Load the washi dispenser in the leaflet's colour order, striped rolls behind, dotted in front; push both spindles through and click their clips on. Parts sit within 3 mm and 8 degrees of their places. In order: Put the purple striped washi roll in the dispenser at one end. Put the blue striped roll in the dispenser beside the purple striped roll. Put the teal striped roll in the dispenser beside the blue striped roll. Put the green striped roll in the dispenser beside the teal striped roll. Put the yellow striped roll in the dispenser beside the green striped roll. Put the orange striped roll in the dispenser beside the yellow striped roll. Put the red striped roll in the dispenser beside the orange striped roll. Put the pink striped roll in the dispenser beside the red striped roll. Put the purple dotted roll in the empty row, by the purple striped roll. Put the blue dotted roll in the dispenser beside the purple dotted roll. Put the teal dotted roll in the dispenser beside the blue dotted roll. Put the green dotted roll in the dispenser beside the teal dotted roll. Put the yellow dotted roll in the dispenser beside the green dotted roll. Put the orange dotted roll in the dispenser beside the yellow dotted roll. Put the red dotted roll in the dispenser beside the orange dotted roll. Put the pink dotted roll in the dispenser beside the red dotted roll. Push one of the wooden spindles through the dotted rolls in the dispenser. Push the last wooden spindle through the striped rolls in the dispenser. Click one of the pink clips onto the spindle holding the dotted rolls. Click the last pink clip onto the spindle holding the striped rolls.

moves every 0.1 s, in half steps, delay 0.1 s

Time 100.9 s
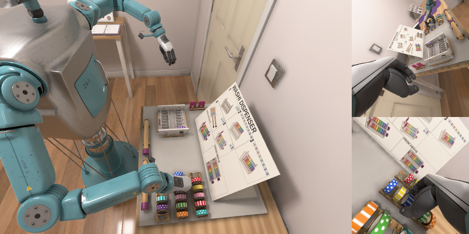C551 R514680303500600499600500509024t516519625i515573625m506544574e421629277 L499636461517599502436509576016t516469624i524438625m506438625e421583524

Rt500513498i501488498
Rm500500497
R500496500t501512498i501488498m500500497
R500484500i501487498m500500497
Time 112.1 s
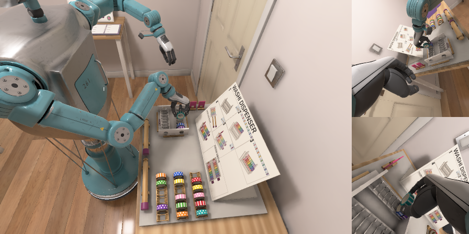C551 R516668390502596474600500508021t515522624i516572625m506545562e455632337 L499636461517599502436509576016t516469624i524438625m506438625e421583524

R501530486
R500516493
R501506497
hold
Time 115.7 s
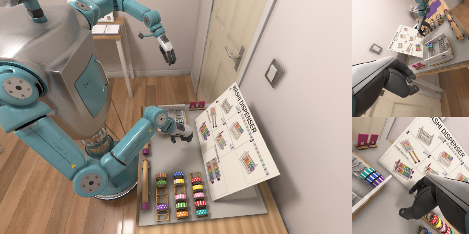C551 R516667350500600498600500508031t515515624i515579625m506544574e443634299 L499636461517599502436510576016t516469624i524438625m506438625e421583524

R498500393
R500500393
R500500393502498499500
R499500392
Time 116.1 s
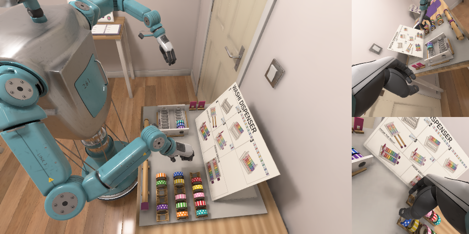C551 R516667325500600499600500509031t515515624i515579625m506544574e432627280 L499636461517599502436510576016t516469624i524438625m506438625e421583524

R499500392
R499500392
R499500394
R499502399
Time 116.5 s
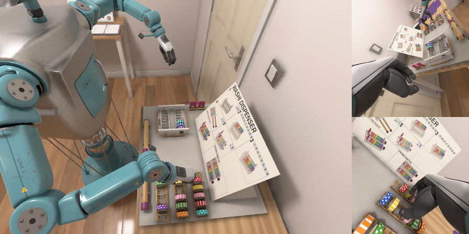C551 R515667302500600499600500509031t515515624i515579625m506544574e425618270 L499636461517599502436510576016t516469624i524438625m506438625e421583524

R499516419
R499530443
R501532469
R500526488
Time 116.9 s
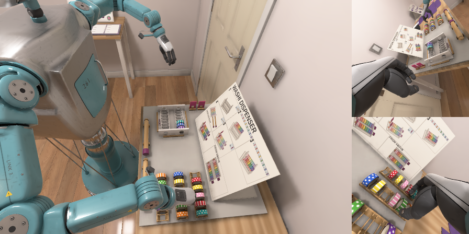C551 R515672289500600499600500509031t515515624i515579625m506544574e422616267 L499636461517599502436509576016t516469624i524438625m506438625e421583524

R499516498
hold
hold
hold
R500512500
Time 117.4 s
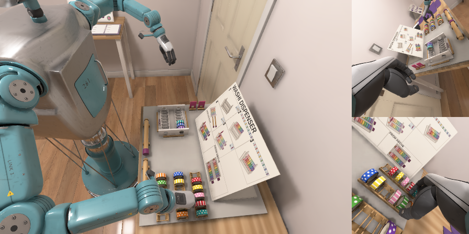C551 R515674288500600499600500509031t515515624i515579625m506544574e422617268 L499636461517599502436509576016t516469624i524438625m506438625e421583524

R500524500501500502500
R500530500
R501524502500500500500t500503500i500498500
R500518500t500509500i500492500
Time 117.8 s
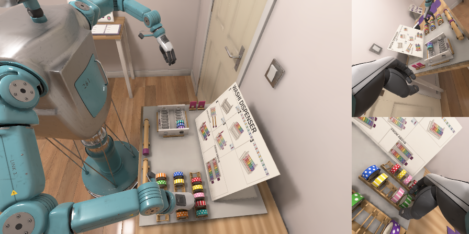C551 R515679288500600500600501509031t515515624i515578625m506544574e422619269 L499636461517599502436509576016t516469624i524438625m506438625e421583524

R500510500t500501500i500497500
Rt500505499i500495499m500500499
R500502500t501509499i501492499m500500497
Rt501514498i501488498
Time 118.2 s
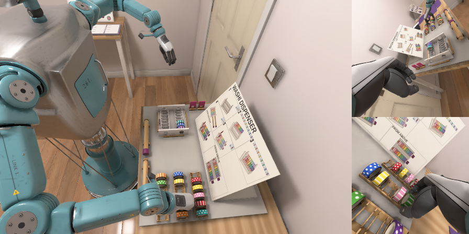C551 R515680289500600499600500509023t515520624i515573625m507544573e422619270 L499636461517599502436509576016t516469624i524438625m506438625e421583524

Rt501512498m500500497
R500498500t500513498i501487498m500500497
R500484500t501513498m500500497
R500466500m500500497
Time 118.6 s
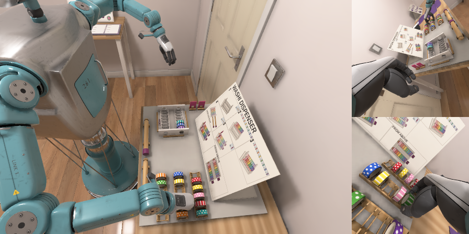C551 R515679289500600499600500509021t515522624i515572625m507544569e422619269 L499636461517599502436509576016t516469624i524438625m506438625e421583524

R500440504m500500497
R502424511
R501436534497500499500t501512497m500500497
R500460563496500500500e519500505
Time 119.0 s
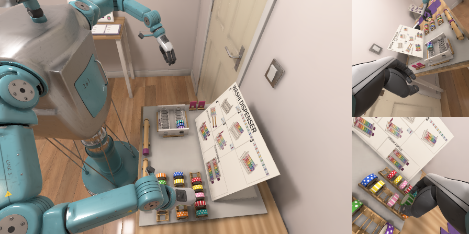C551 R515666292500600499600500509021t515522624i515572625m507544565e422615267 L499636461517599502436509576016t516469624i524438625m506438625e421583524

R500482591494500501500
R501494606493500500500m500501498
R500498611493500500500
R500500611493500500500
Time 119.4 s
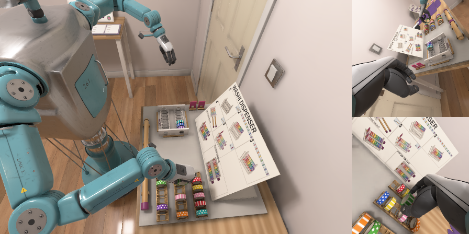C551 R515663312500600494600500509021t515522624i515572625m507545563e430621274 L499636461517599502436509576016t516469624i524438625m506438625e421583524

R500500611493500500500
R501500613493500500500
R500498611493498500500
R498498612493498500500
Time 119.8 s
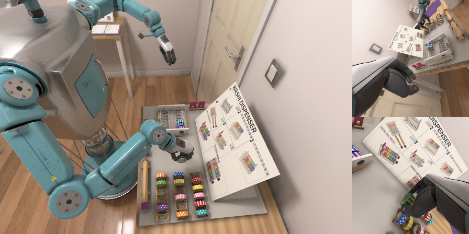C551 R515663333501599489600500509021t515522624i515572625m507545562e437627284 L499636461517599502436509576016t516469624i524438625m506438625e421583524

R498500612493500500500
R500500611493500500500
R500500611493500500500e544506590
R500500611492500498500e540500592
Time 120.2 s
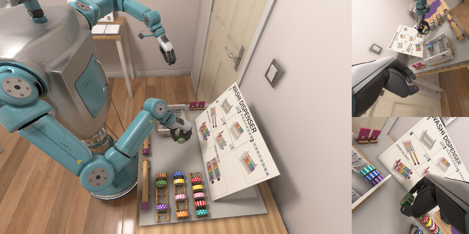C551 R515663356501599484600501509021t515522624i515572625m507545562e447633302 L499636461517599502436509576016t516469624i524438625m506438625e421583524

R500500611492500498500e536496597
R500500611493500500500
R501500608493500500500
R499500602495500499500
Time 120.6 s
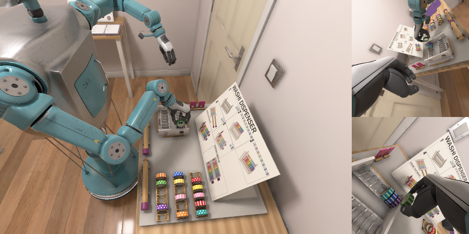C551 R516663382501597477600501508021t515522624i515572625m507545562e456631328 L499636461517599502436509576016t516469624i524438625m506438625e421583524

R498506584495498499500e517478573
R499516561e520474546
R502536527e517480513
R503552501500500500500e510488489
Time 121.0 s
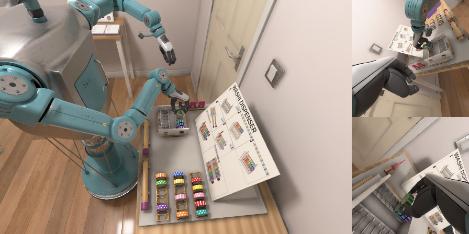C551 R515667395502597474600500509021t515522624i515572625m507545562e459627339 L499636461517599502436509576016t516469624i524438625m506438625e421583524

R502546487e508494482
R501530486e505498481
R499514491
hold
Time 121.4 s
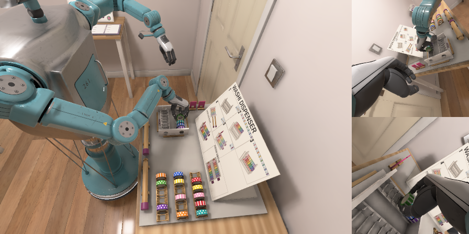C551 R516674393502597474600500509021t515522624i515572625m507545562e460626336 L499636461517599502436509576016t516469624i524438625m506438625e421583524

hold
hold
R500510496500498500500
R500518493
R500514500502498499500
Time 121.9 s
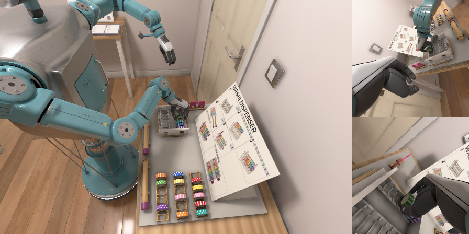C551 R516676392502597474600500510021t515522624i515572625m507545562e460627335 L499636461517599502436509576016t516469624i524438625m506438625e421583524

R500504507t500512498i502487497
R499500505507500500500
R499502498515500503500
R500502493523500503500
